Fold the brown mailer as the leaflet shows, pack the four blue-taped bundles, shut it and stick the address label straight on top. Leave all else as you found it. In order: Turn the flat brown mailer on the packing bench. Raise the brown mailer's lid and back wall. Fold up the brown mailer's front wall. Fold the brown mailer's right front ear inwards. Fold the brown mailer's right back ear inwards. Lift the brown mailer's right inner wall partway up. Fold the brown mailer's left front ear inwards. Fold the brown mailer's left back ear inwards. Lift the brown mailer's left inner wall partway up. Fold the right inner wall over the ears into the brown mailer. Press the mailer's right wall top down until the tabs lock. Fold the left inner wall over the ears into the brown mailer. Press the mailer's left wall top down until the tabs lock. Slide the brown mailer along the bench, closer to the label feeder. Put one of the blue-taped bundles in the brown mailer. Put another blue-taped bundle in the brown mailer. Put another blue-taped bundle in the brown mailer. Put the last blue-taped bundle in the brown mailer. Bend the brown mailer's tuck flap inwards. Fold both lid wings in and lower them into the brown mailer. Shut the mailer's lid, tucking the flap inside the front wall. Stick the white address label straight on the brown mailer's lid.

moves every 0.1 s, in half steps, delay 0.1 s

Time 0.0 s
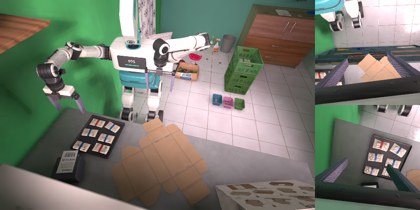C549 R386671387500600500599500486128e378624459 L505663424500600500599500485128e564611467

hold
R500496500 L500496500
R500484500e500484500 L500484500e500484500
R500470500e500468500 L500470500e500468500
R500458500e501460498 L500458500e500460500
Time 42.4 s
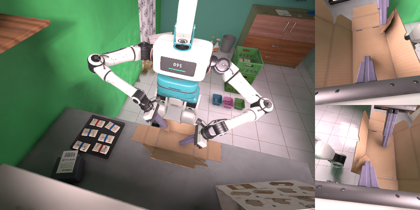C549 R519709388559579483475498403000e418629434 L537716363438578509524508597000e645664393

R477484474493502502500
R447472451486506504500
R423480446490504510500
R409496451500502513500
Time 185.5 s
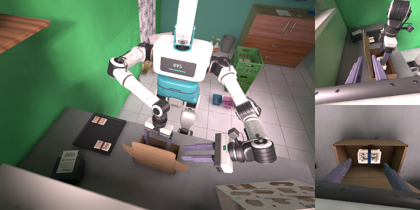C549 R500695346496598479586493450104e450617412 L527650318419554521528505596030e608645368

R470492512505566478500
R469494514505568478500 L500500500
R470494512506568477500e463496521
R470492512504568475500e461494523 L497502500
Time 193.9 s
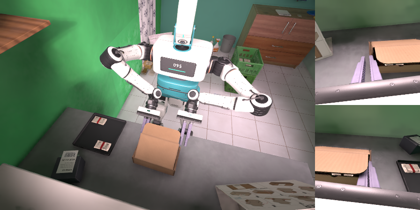C549 R481695356474551418406505533001e446607417 L537690346478563425403496524013e621632371

L500490439537504486500
L481486424542506482500
L472484422544506484500
L470486425542506485540
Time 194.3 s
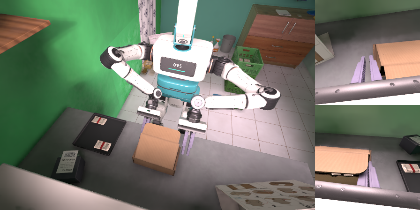C549 R481695356474551418406505533001e446607417 L535687330485584448404500527013e620624371

L453494450537506489540
L426506487529504492540
L409516509521500493540
L402518514518498494540
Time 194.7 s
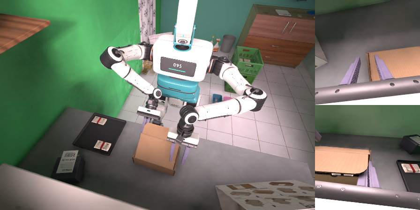C549 R481695356474551418406505533001e446607417 L520687324491595470404500529053e598624367

L402518514518500494540
L403516513519500495540
L423522513517500495526
R502498501497500500512 L452532513510500497500
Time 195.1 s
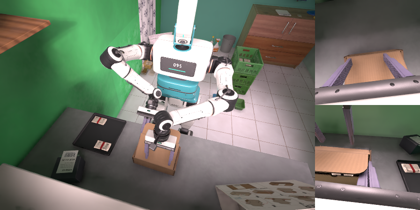C549 R481695356474551418406505533001e446607417 L499692328496599485404500529109e571627370

L477530507504500498500
L492520504
L499512502
hold
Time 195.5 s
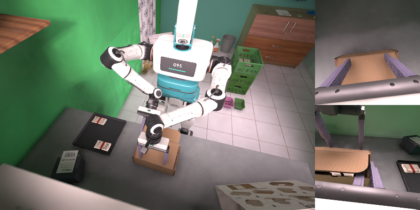C549 R481694356474550417406506533013e446607417 L497695329497599486404501530109e566629372

R503494512504498498500 L499512502
R507482533508498496500
R491478541514500496500
R467484538518502496500e441478552
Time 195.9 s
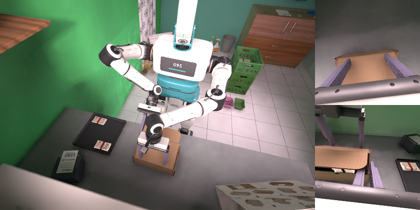C549 R481691363476556420406506533013e442603421 L497695329497599486404501530109e566629372

R464474533517500495500e435480563
R478456528514498498486
R497436526512496501500
R512422527509496502500e496440560
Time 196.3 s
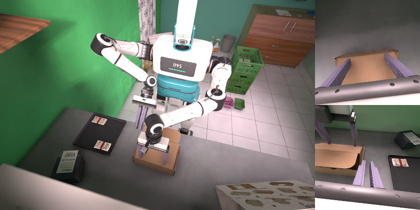C549 R477682369478564427405503532013e432595435 L497695329497599486404502530109e566629372

R520418523506496502500e509440553
R528424520505496504500e516448541
R546446506499498504500e540462504
R570476486491500505500e575474457
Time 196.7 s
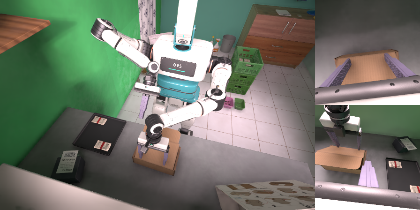C549 R484666374478565427404500529000e437584443 L497695329497599486404502530109e566629372

R585496473485500506500e600486431
R589502471483500505500e606494431
R566502478488500503500e578500452
R529500490
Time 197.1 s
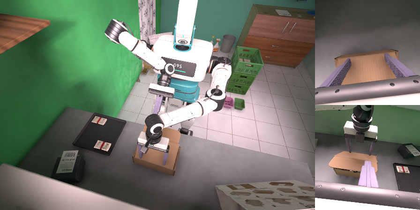C549 R501665369475556421404499529000e458582429 L497695329497599486404502529109e566629372

hold
hold
R498502499
hold
hold
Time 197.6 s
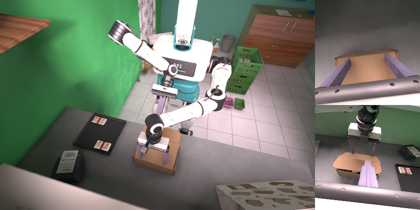C549 R502665368476556421404500529000e458582429 L497695329497599486404502529109e566629372

R497502498
hold
hold
R500506500
R502538507497500500500
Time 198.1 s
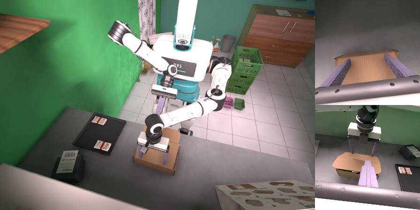C549 R502665368476556421404500529000e458583429 L497695329497599486404502529109e566629372

R503568512496502502500
R503556505497502500500e536528465
R501526496
R496512492497500500500
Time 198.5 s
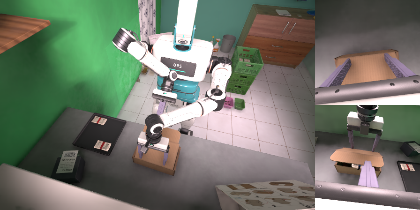C549 R502676370475554420405500530000e464588422 L497695329497599486404502529109e566629372

R495512491
R497522495
R498536496
R496546492
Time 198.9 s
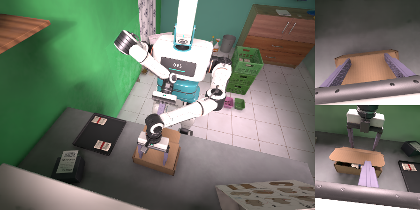C549 R502680369475553419405500530000e466592419 L497695329497599486404502529109e566629372

R496550486e519532476
R492548478496500502500
R491544470493500502500e507550472
R487536464492500504500e491556473
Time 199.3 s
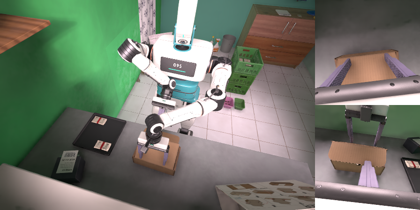C549 R501690367474551418405500530000e469600413 L497695329497599486404502529109e566629372

R485528460490500503500
R487520462489502504500
R489512466489502504500e497534488
R491510475493500502500e482534491
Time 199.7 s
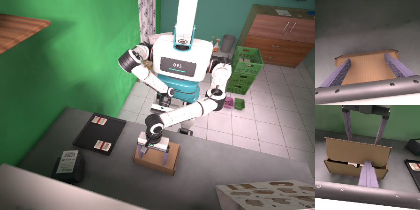C549 R499695360473544415405500530000e469609409 L497695329497599486404502529109e566629372

R492514484497500500500e482526494
R495514491
R497514495
hold
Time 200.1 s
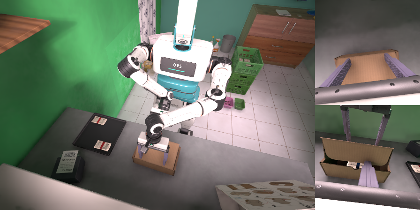C549 R498698358473542413405500530000e467613408 L497695329497599486404502529109e566629372

R498508496
hold
hold
L504488498
L512464501502502504500
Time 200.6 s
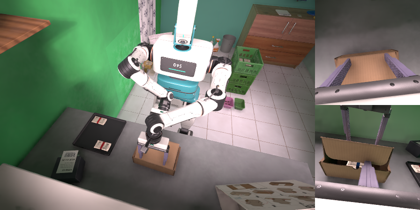C549 R498698357473541413405500530000e467614408 L497695329497599486404501529109e566629372

L520448529500502503500
L525450558
L521468557e545470492
L515490542
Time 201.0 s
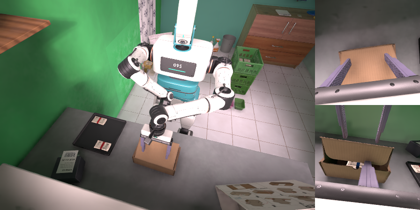C549 R498698357473541413405500530000e467614408 L501685338495599486405500531109e576622369

L509510527
L508520516
L506524512
R498506499 L506530515
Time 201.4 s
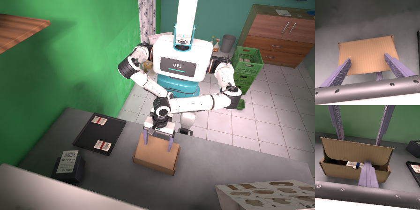C549 R498698357473541413405500530000e467614408 L503686343495599486405500531109e579622369

R500496513502498501500 L506530515
R499484527505496504500 L506532512
R485478542511490506500 L505532509
R469480549518482509500 L504530508
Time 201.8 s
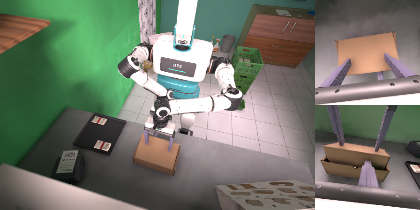C549 R498696362474543414404498528000e465609410 L503692346496599486405500531109e581625368

R446484546531474509500e411412567 L503530505
R427486541545468508500e378390615 L503528505
R419488538551464507500e366404649 L503524502
R421488532549464506500e387432656 L502520501
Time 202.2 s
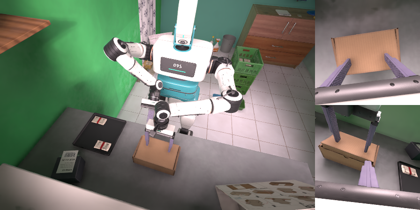C549 R484692371488564424401487504000e441590433 L504697347496599486405500531109e581627368

R430488518538468504500e405478629 L502518501
R438490502528470504500e414522595 L502516501
R434496493521472506500e424544573 L503514500
R424498480511470509500e432556563
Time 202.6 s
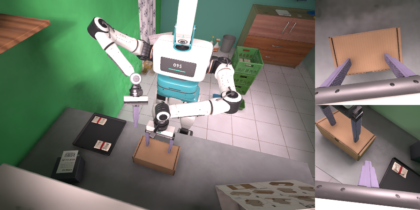C549 R469690374502581442404486477000e421591456 L504699347496599486405500531109e581628368

R414498470504468508535e441562555
R407500462501468508500e448568546
R408500458500468510500e454578532
R408502458499468512500e463582521
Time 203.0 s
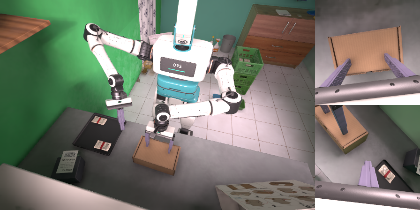C549 R449689367511583445412482456017e409607466 L504700347496599486405500531109e581628368

R405502458497468510500e474572510
R405500458498468509500e485560493 L500504500
R405498458498468509500e494542482
R407500457497468510500
